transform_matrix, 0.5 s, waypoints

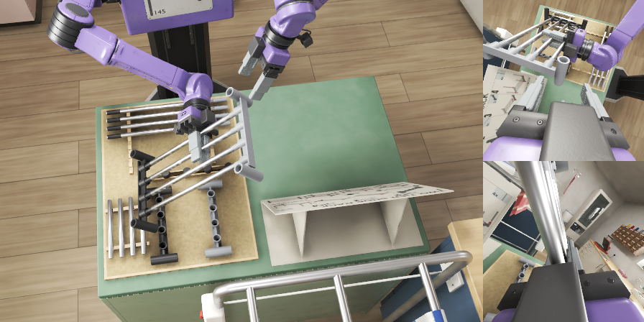R 671 -41 260, 99 -13 1, -10 -66 74, 16. L 569 106 383, 16 -47 -87, -99 -6 -15, 74. Base. Camera 1274 -91 1357, -46 12 -88, 23 97 1
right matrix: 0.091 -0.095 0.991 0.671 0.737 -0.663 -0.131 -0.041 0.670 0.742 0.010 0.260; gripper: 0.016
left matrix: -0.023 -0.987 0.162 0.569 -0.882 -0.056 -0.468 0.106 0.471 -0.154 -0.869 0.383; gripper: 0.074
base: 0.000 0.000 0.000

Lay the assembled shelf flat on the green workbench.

right matrix: 0.040 0.000 0.999 0.617 0.995 -0.096 -0.039 0.052 0.096 0.995 -0.004 0.226; gripper: 0.000
left matrix: -0.018 -1.000 0.020 0.601 -0.835 0.004 -0.551 0.056 0.550 -0.027 -0.834 0.305
